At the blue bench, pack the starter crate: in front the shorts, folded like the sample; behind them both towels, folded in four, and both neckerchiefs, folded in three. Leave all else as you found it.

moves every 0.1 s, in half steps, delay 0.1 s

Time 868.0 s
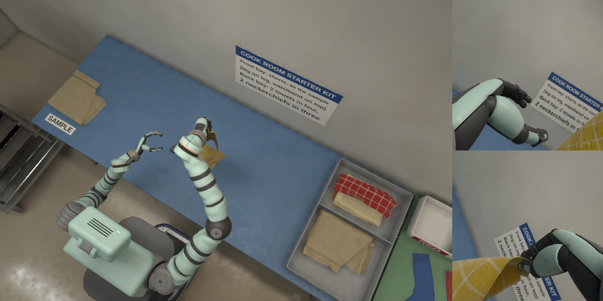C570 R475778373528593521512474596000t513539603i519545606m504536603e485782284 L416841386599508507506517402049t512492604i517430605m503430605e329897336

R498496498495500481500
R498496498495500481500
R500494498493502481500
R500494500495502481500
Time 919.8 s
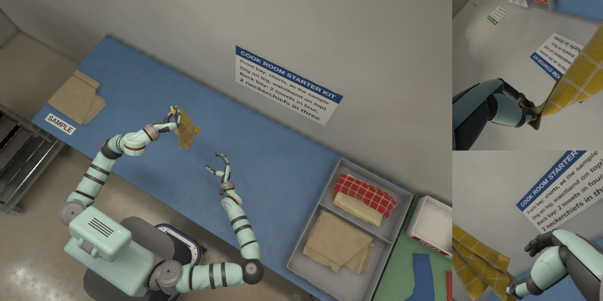C570 R476838361420500560560500580058t513504605i518574605m504574605e514822248 L444775392518508598402500518000t513462604i519458605m504465603e370823370

L496496501500480500500
L494496501500480500500
L494498499500480500500
L494498499500480500500
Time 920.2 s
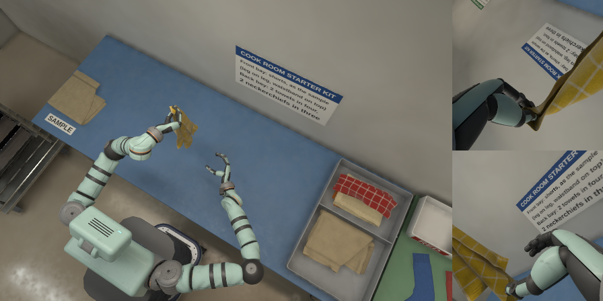C570 R476838361420500560560500580058t513504605i518574605m504574605e514822248 L444775392504509600400500504000t513462604i519458605m504465603e373822368

L496496499500480500500
L496496501500480500500
L496498501500480500500
L494496499502480500500
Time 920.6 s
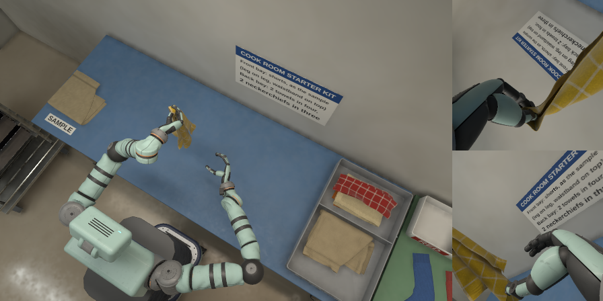C570 R476838361420500560560500580058t513504605i518574605m504574605e514822248 L443775392489509599401500489000t513462604i519458605m504465603e377820366

L494496501502480500500
L496498501500480498500
L496498501500480498500
L496498499500482500500
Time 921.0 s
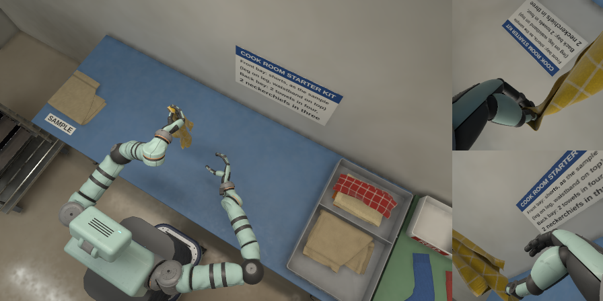C570 R476838361420500560560500580058t513504605i518574605m504574605e514822248 L442775393472508596404500472000t513462604i519458606m504465604e382818362

L494496501500484500500
L494496499500488500500
hold
L496498499
